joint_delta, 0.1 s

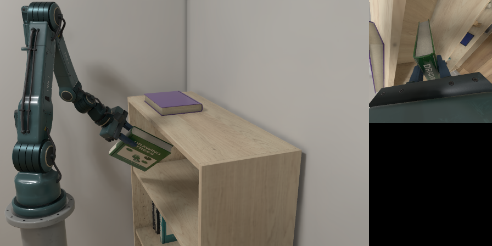R joints -61 17 142 37 -9 108, 323 240 985, 73 9 -67, -50 -60 -62, 32. Camera 25 -1016 1438, 34 89 -30, 93 -36 0

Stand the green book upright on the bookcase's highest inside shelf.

R484628449589425417468
